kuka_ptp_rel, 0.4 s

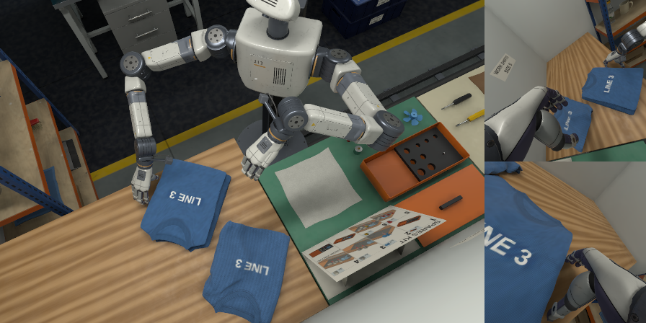R joints 70 64 -90 91 54 -42 45, 609 -379 835, 1 -1 -100, 100 -1 1, 96, tips 15 -12 123, 21 101 125, 4 106 125, -12 107 122, -28 104 102. L joints 105 35 -69 100 88 -85 31, 533 65 1217, 1 0 -100, -81 59 -1, 60, tips 15 -9 124, 21 -84 126, 4 -84 125, -12 -84 122, -27 -87 110. Torso joints 685. Base. Camera 967 191 2201, -39 -16 -91, -29 95 -4

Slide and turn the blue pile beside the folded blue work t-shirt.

R: PTP_REL {A1 -0.41, A2 0.18, A3 0.28, A4 1.72, A5 -2.21, A6 -1.22, A7 3.01}
R: SET_index({index_x -0.8, index_y -3.3, index_z 0.9})
L: GRIP(60.0)
